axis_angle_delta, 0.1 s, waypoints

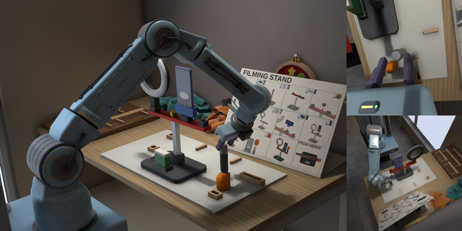R 605 -59 129, -1 55 -84, 100 1 -1, 38. Base. Camera -407 -1090 738, 58 74 -33, 77 -63 -7

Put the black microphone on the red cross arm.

position: -0.1 0.5 -1.0; rotation: -0.55 -0.74 0.39 0.3
base: 0.0 0.0 0.0
